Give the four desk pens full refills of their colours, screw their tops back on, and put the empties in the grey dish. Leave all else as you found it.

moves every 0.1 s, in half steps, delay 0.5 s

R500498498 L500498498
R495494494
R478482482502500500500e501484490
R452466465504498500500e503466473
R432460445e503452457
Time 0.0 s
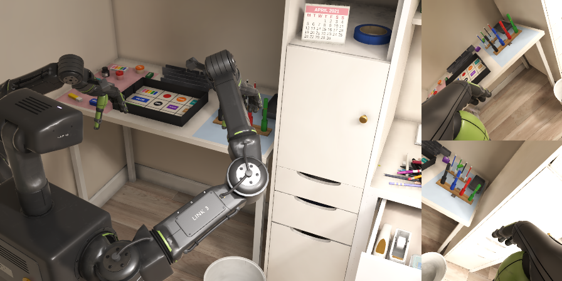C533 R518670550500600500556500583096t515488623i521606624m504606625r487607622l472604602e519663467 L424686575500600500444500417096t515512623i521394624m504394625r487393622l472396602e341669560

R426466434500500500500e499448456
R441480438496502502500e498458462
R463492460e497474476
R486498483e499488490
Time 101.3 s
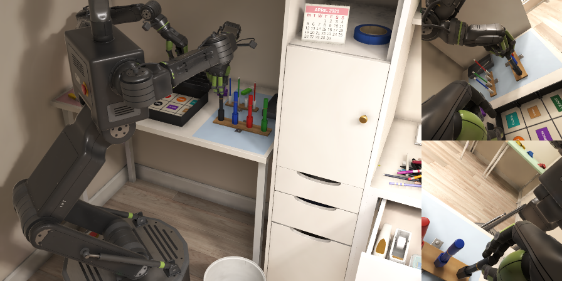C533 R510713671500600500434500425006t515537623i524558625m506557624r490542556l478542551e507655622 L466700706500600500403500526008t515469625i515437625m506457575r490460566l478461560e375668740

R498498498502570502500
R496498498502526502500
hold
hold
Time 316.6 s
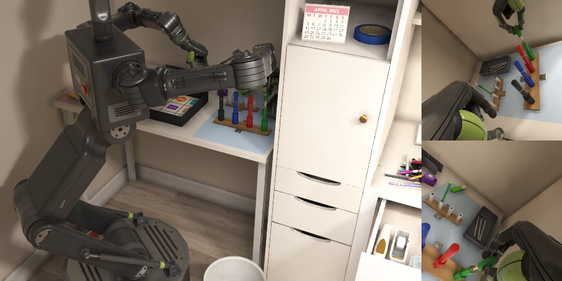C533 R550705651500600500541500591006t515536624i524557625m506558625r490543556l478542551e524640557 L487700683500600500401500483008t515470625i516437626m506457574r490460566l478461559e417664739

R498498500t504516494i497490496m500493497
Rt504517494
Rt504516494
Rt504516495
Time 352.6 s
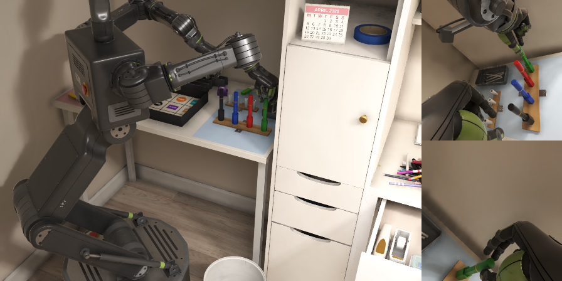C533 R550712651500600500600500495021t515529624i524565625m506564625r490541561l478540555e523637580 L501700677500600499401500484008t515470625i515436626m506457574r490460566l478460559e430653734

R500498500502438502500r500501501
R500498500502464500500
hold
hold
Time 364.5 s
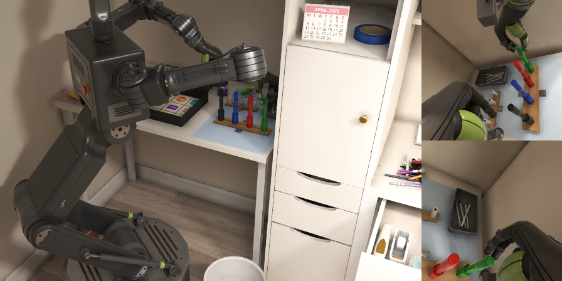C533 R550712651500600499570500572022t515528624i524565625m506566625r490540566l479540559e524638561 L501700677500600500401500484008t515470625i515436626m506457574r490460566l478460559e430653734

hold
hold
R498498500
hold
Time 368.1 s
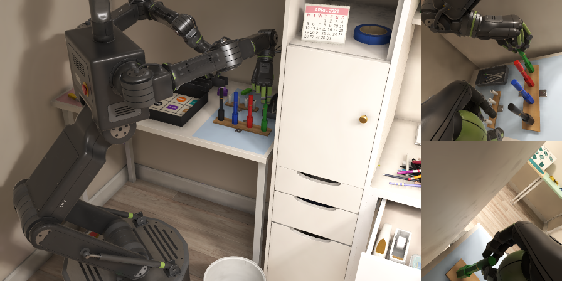C533 R550713651500600500484500401006t515536623i524558624m506557625r490543556l478542550e511654616 L501700677500600500401500484008t515470625i515436626m506457574r490460566l478460559e430653734

R498498496500480498500t500502500i500499500m500499500
R500498496500448500500t500498500i500501500m500501500
R500498496500416502500t500497500i500503500m500504500
R500498496500398500500t500496500i500505500m500505500
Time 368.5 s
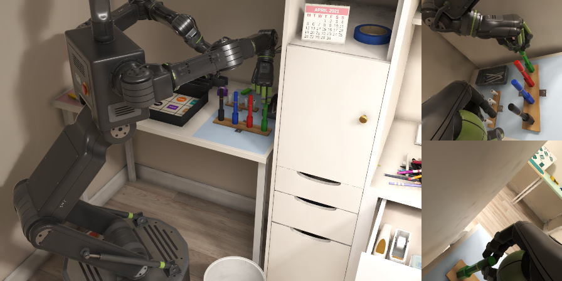C533 R550713651500600500484500401006t515536623i524558624m506557625r490543556l478542550e511654616 L501700677500600500401500483008t515470625i515436626m506457574r490460566l478460559e430653734

R498498498500388500500i500503500e530462426
R498498498500382500500
R498498498500380502500m500502500r500500501l500500501
R496496498500380502500t500499500i500501500m500502500r500500503l500498504
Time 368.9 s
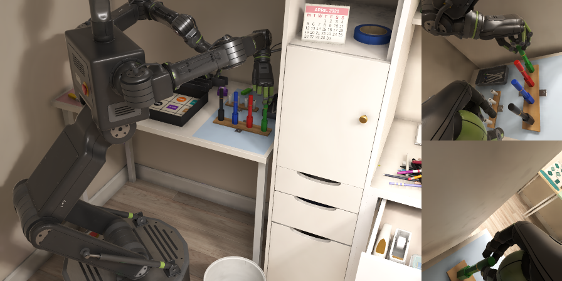C533 R550713651500600500521500402011t515533624i524560625m506559625r490543556l478542550e515647609 L501700677500600499401500484008t515470625i515436626m506457574r490460566l478460559e430653734

R496498498500380502500i500502500m500502500r500497505l501497504
R496498498502380500500t500498500r500498506l500499504
R498498498502380502500r500499503l500500502e509502398
R498498498500392500500r500500502l501500502
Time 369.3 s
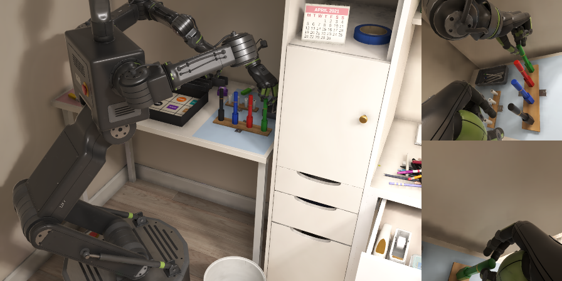C533 R551713651500600500588500452017t515530624i524563625m506563625r490543556l478542551e521639591 L501700677500600499401500484008t515470625i515436626m506457574r490460566l478460559e430653734

R500498498502412500500r500500502l501500502
R498500498502424502500
R500498500502438502500r500500502l500500502
R500496500500466500500r500500502
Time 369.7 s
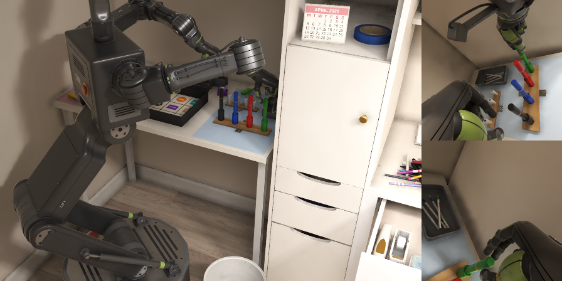C533 R550712651500600500592501539021t515529624i524564625m506565625r490540562l478540556e524637570 L501700677500600500401500484008t515470625i515436626m506457574r490460566l478460559e430653734

R500498500r500500502
R498498500500498500500l501500501
hold
hold
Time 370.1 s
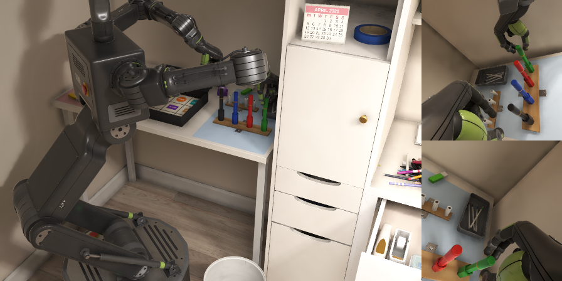C533 R550712651500600500556500583021t515529624i524565625m506565625r490540564l479540558e525639559 L501700677500600500401500483008t515470625i515436626m506457574r490460566l478460559e430653734

hold
hold
R498498500
hold
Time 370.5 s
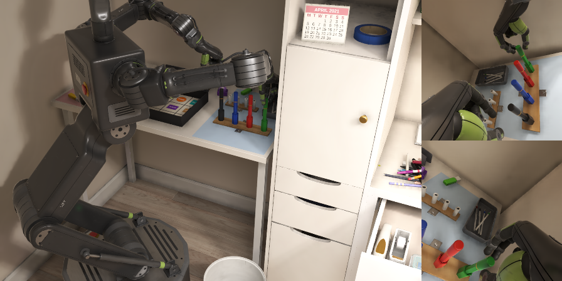C533 R550712651500600500552500586021t515529624i524565625m506565625r490540566l479539559e525640559 L501700677500600500401500484008t515470625i515436626m506457574r490460566l478460559e430653734

hold
R498498500500502498500t500501500m500498500
R498498502500504498500t500504500i500497500m500495500
R496498502500504500500
R496498500500506500500t500503500i500497500m500495500
R498498498500508500500t500503500i500497500
R498498498500512500500t500503500i500497500
R498498498500538500500t500503501i500497501
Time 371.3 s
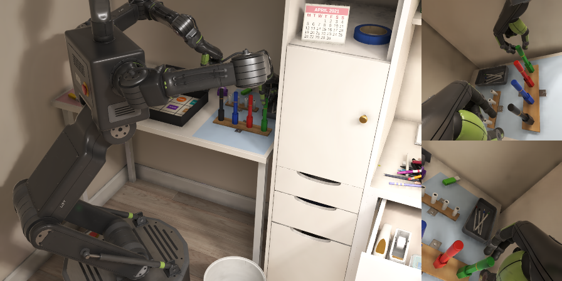C533 R550712651500600500553500585019t515530624i524564625m506563625r490540566l479539559e525639559 L501700677500600500401500484008t515470625i515436626m506457574r490460566l478460559e430653734

R498498500500568500500t500502499i499500500m500498499
R498498500500584498500t501507498i499498499m500495498r500500497l500500498
R498498502500600498500t502512496i499496498m500493497
R498498502500614500500t502515494i499494497m500492496r500500497l500500497
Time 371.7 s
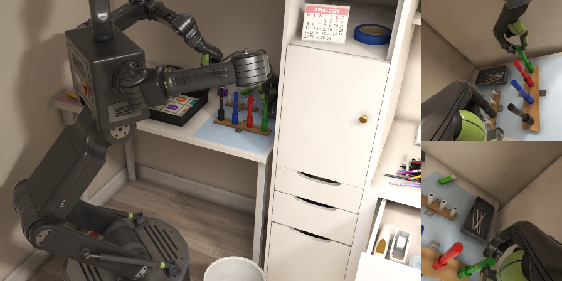C533 R550712651500600500558500581011t515533624i524560625m506559625r490540566l479539559e525639560 L501700677500600500401500484008t515470625i515436626m506457574r490460566l478460559e430653734

R498498500500622500500t502515494r500500497
R498498500498622500500t502516494i499493497m499491496r500500497l501501498
R498496500498622500500i499493498r500500497l501501498
R498498498498622500500r500500497l500501498
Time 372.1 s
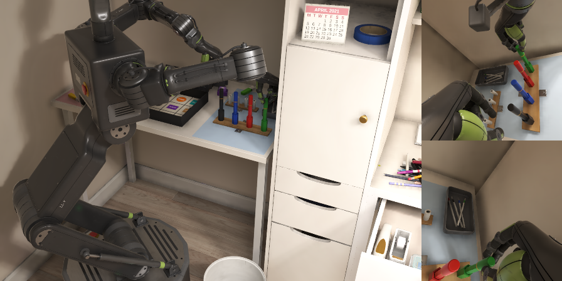C533 R550713651500600500594500535008t515535624i523559625m506557625r490540564l479540558e525637570 L501700677500600500401500483008t515470625i515436626m506457574r490460566l478460559e430653734

R496498498500622500500l500500498
R496498498500618500500r500501497l500500498
R498498498500602500500
R498498498500586500500
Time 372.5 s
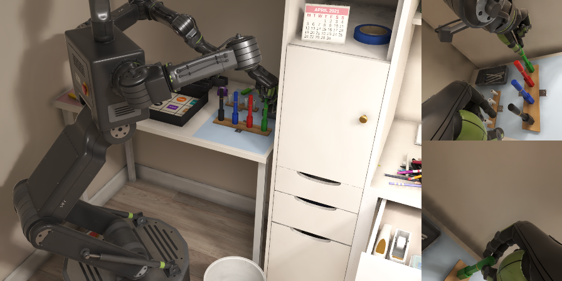C533 R550713652500600500586500449006t515536623i524558624m506556625r490540561l479540555e522640592 L501700677500600500401500483008t515470625i515436626m506457574r490460566l478460559e430653734

R498500496500574500500r499501499l500501499e462528559
R498498496500544500500
hold
R500498496m500492497r500502499
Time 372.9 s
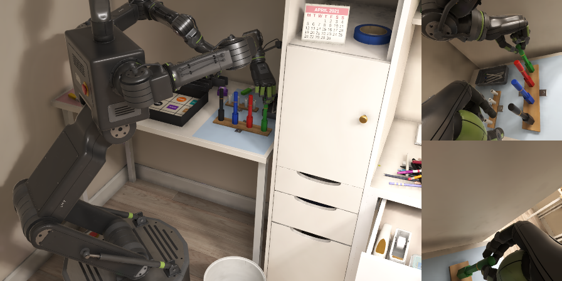C533 R550713652500600500518500402006t515536623i524558624m506556625r490541557l479541552e516650609 L501700677500600500401500483008t515470625i515436626m506457574r490460566l478460559e430653734

hold
R500498496502500500500
hold
hold
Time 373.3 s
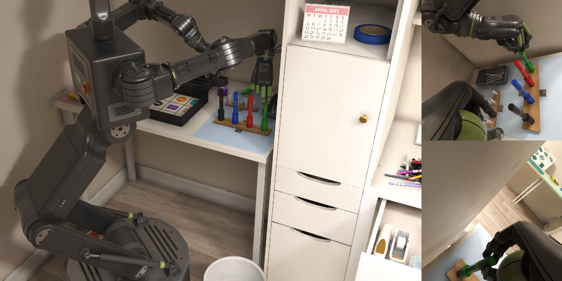C533 R550713652500600499484499401006t515536623i524558624m506556625r490542556l478542551e511653617 L501700677500600500401500484008t515470625i515436626m506457574r490460566l478460559e430652734

hold
hold
R500498496
R499498494
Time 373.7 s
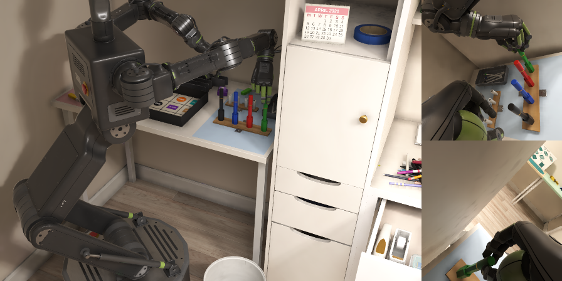C533 R550713651500600500484500401006t515536623i524558624m506556625r490543556l478542551e511653616 L501700677500600500401500484008t515470625i515436626m506457574r490460566l478460559e430652734

hold
hold
hold
R498498496500492500500t501510497i499496499m499495498
R498498496500480500500t500502500i500499500m500499500
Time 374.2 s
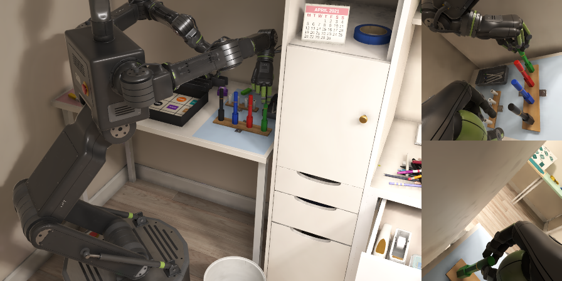C533 R550713651500600500484500401006t515536623i524558624m506556625r490543556l478542551e511653616 L501700677500600500401500483008t515470625i515436626m506457574r490460566l478460559e430652734

R500498498500450500500t500498500i500501500m500501500
R500498498500420500500t500497500i500503500m500504500
R498496496500400500500t500496500i500505500m500505500
R498498496502390500500t500497500e532460424
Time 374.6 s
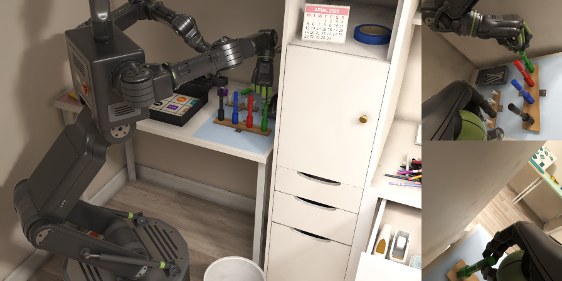C533 R550713651500600500484500401006t515536623i524558624m506556625r490543556l478542551e512653615 L501700677500600500401500483008t515470625i515436626m506457574r490460566l478460559e430652734

R498498498502384500500i500501500m500504500r500499501l500500501
R498498498500380500500t500499500i500501500m500504500r500498504
R498496498500380500500t500499500r500499503l501498505
R496498498500380502500i500502501r500499506l500499503
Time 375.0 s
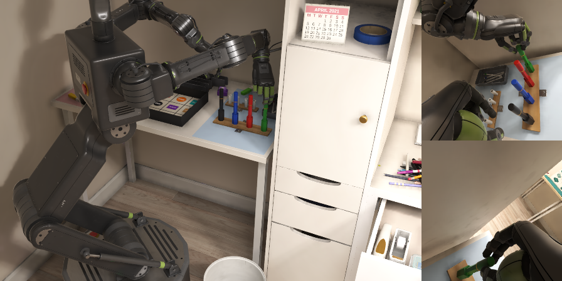C533 R550713651500600499529500404012t515532624i524561625m506559625r490543556l478542551e516644606 L501700677500600499401500484008t515470625i515436626m506457574r490460566l478460559e430652734

R496498498500380502500l500499502
R496498498500380500500t500499500i500501500r500500503l500500502
R498498498502390500500r500500502
R500498498502410500500r500500502e501510437
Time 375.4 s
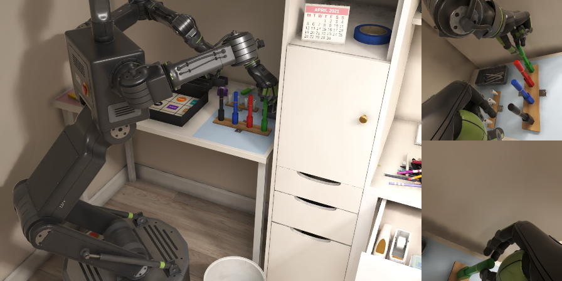C533 R550712651500600500592500460019t515530624i524563625m506564625r490542558l478541552e522637587 L501700677500600500401500484008t515470625i515436626m506457574r490460566l478460559e430653734

R500500498500424502500l500500502
R500498500500436502500r500500501
R500498500502462500500r500499501
hold
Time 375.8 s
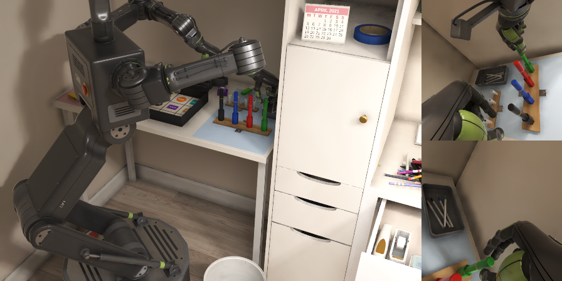C533 R550712651500600499589500546021t515529624i524565625m506565626r490541563l478540556e524637566 L501700677500600500401500484008t515470625i515436626m506457574r490460566l478460559e430653734

Rl501499501
hold
hold
hold
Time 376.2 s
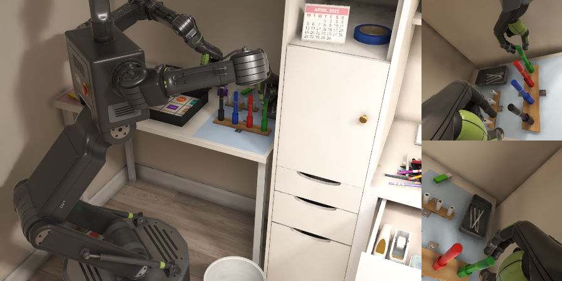C533 R550712651500600500553500584021t515529624i524565625m506565626r490541565l478540558e524639559 L501700677500600500401500483008t515470625i515436626m506457574r490460566l478460559e430653734

R498498500
R498498502
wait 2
Rm500498500
R498498498500502500500t500503501i500496501m500495500
R498498498500504500500i500496501m500495500
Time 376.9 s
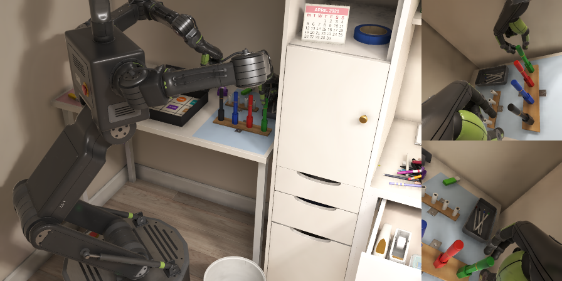C533 R550712651500600500552500586021t515529624i524565625m506565626r490540566l479539559e524639559 L501700677500600500401500484008t515470625i515436626m506457574r490460566l478460559e430653734

R498498498500504500500t500504500i500494500m500494500
R498498500500504500500t500505500i500494500
R498498500500506500500t500503499i499497499m500499499
R496498500500514500500t500509497i499495498m500497498r500500499l500500499
R496498500500540500500t501515495i498493497m500493497r500500497l500500497
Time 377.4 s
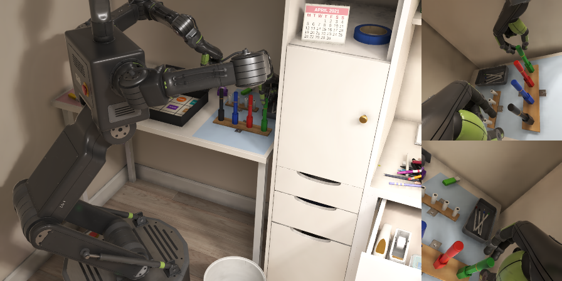C533 R550712651500600500553500585018t515530624i524564626m506562626r490540566l479539559e524639559 L501700677500600500401500484008t515470625i515436626m506457574r490460566l478460559e430653734

R498498500500566500500t502517494i498491497m499492496l501500497
R498496500500584498500r500500497
R498496502498602498500t503516494m499492496r500500497l501501498
R498498502500614500500i499491497l501501498
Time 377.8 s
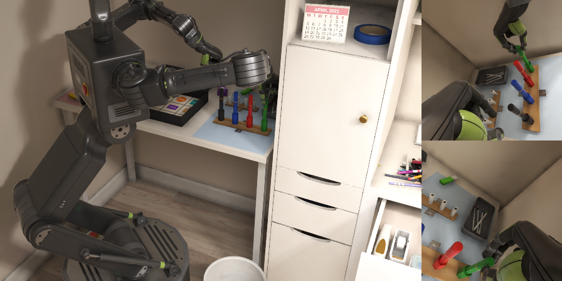C533 R550712651500600500557500582010t515534624i524558626m506558625r490540566l479539559e524639560 L501700677500600500401500484008t515470625i515436626m506457574r490460566l478460559e430653734

R498498500500620500500m500493497r500500497l500500498
R498498498498622500500l500500498
R498498498498622500500r500501497l500500498
R498498498500622500500
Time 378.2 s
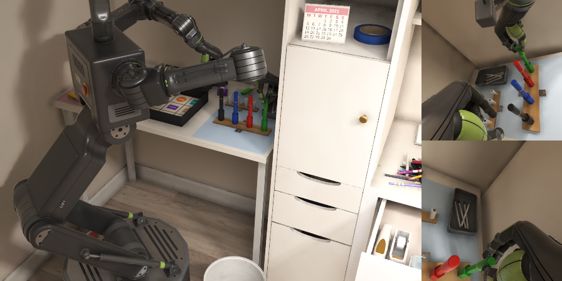C533 R550712651500600500590500544006t515536624i523558625m505557624r490540562l479539556e524637571 L501700677500600500401500483008t515470625i515436626m506457574r490460566l478460559e430653734

R498500498500622500500r500501498l500501498
R498500498498618500500
R496498498498602500500
R498498496500590500500r499501499l500501499
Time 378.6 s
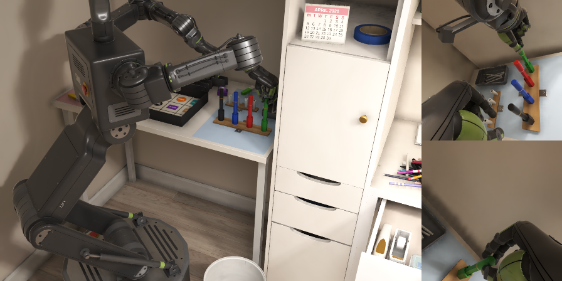C533 R550712652500600500591500459006t515536623i524557625m505557624r490540559l479540553e522640592 L501700677500600500401500483008t515470625i515436626m506457574r490460566l478460559e430653734

R500500496502574500500e466530554
R500498496502542500500
Rr500502499
hold
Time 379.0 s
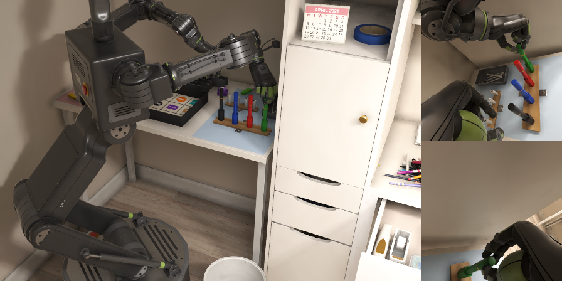C533 R550713652500600499526499404006t514536623i524557625m505557624r490541557l478541551e516650609 L501700677500600500401500483008t515470625i515436626m506457574r490460566l478460559e430653734

hold
R499498494500492500500t504514495i498493497m500494497
R499498494500480500500t502506499i499497499m500497499
R499498494500450500500t500499500i500501500m500501500
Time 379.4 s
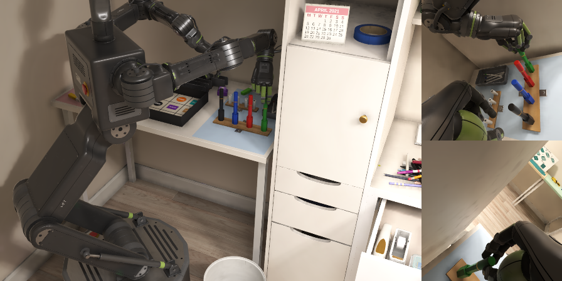C533 R550713652500600500483500401005t513536623i524556625m506557625r490542556l478542551e511654616 L501700677500600500401500484008t515470625i515436626m506457574r490460566l478460559e430653734

R500498496500420500500t500498500i500503500m500503500
R498496498500400500500t500496500i500505500m500505500
R498496498500390500500t501494500i500508500m500507500r500500503l501498502e530462428
R498498498502384500500t501494500i500506500r500498506l501498505
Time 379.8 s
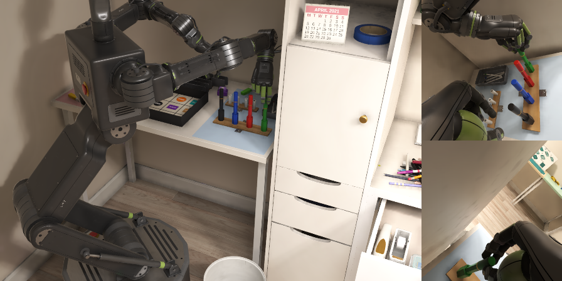C533 R550713651500600500488500401006t513536623i524556625m506557624r490543555l478542550e512652615 L501700677500600500401500484008t515470625i515436626m506457574r490460566l478460559e430653734

R498498500502380502500t501498500i500503500r500496505l500499504
R498496498500380500500r500498505l500499502
R496498498500380500500r500501503l500499504
R496498498500406500500m501500500r500501503
